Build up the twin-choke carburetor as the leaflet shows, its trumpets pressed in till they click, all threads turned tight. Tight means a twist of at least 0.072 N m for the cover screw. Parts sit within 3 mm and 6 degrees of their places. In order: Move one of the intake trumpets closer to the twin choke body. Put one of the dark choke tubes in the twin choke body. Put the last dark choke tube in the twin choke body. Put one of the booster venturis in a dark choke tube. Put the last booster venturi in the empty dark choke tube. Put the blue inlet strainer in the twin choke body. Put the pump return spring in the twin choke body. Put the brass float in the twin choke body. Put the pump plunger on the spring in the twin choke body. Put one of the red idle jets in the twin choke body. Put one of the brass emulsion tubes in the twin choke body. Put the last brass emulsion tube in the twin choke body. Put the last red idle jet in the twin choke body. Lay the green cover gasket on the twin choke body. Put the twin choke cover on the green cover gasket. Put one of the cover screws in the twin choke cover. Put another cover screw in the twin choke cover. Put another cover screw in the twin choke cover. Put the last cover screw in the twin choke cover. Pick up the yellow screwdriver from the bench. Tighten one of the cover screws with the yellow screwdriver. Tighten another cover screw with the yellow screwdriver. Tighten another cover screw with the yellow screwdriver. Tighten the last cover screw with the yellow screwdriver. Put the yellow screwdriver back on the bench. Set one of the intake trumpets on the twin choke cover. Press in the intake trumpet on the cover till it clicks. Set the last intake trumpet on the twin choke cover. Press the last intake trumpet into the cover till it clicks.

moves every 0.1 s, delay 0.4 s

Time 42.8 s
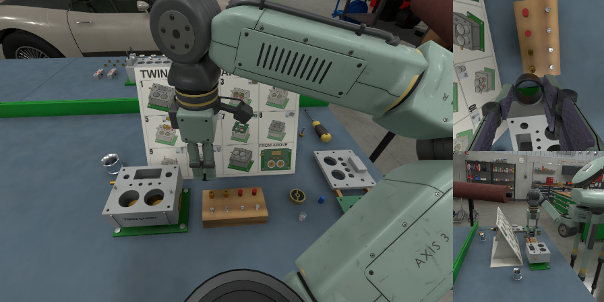C545 R483574316501600500495500400038e568534294 E513545

R457502488e457501529
R465505490e463506525
R473509493e473506517
R483511496
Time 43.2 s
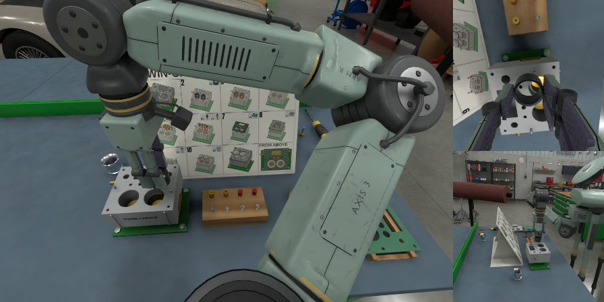C545 R461574310501600500495500400038e548535314 E513545

R493510498
R498506499
hold
hold
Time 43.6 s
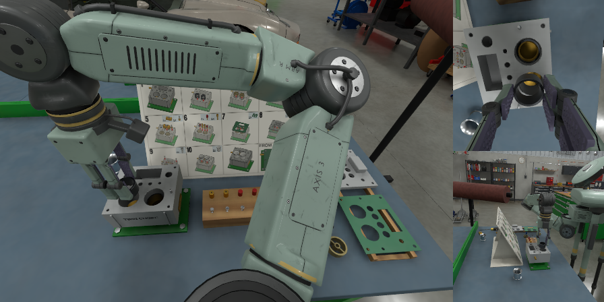C545 R449577307500600500495500400038e536536321 E513545

hold
R502501499
R503502498
R502503498
R501504499
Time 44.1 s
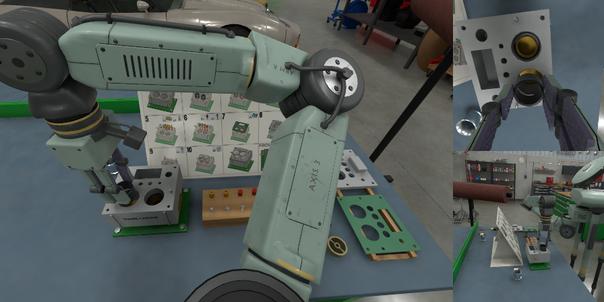C545 R448578306500600500495500400038e535537322 E513545

R500506500
R500507500
R500507500
R500507500
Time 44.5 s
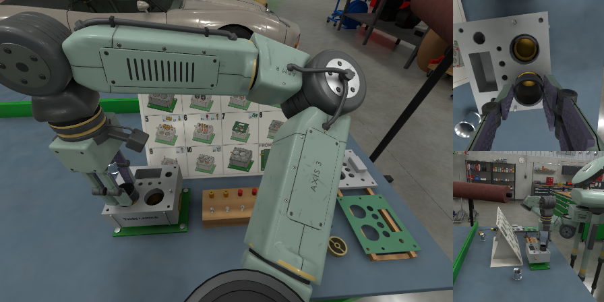C545 R449580306500600500495500400038e536537322 E513545

R500505500
R500504500
R500503500
hold
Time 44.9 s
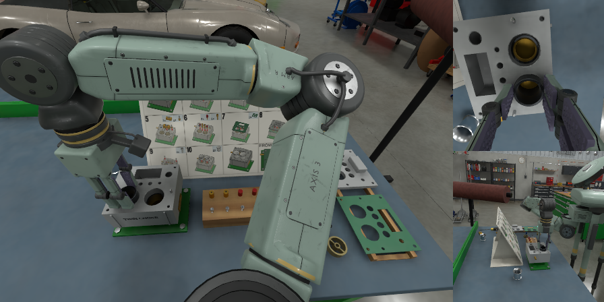C545 R449583306500600500495500400038e536539322 E513545

hold
hold
R500500500500500500514
hold
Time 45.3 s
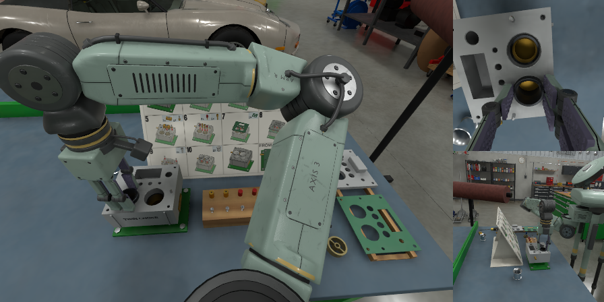C545 R449584306500600500495500400038e537539322 E513545

hold
hold
hold
hold
R501495500
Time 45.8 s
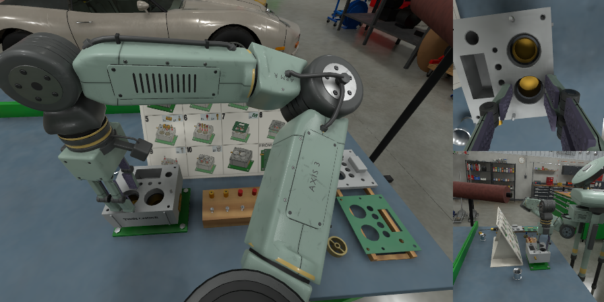C545 R449584306500600500495500400046e537539322 E513545

R503488500
R511484502
R525486504e523502490
R539491506e536510485
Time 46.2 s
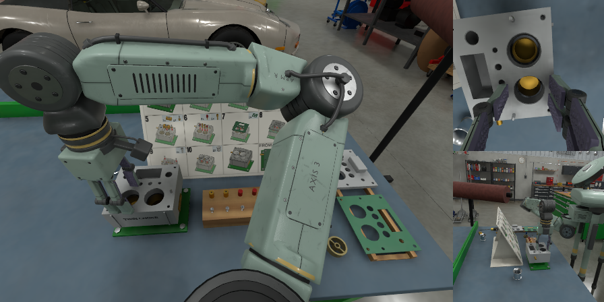C545 R449583306500600500495500400053e537539322 E513545

R549497508e544519482
R553501508e548523478
R555503509e551511463
R556506509e553502449
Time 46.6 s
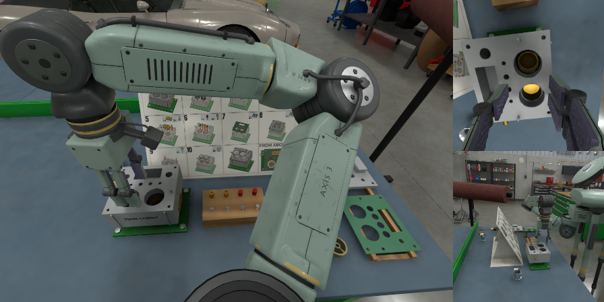C545 R459578307499600500495500400053e546541318 E513545

R555508508e546501445
R554510508e541500440
R554513508e536504440
R552514508e528505444
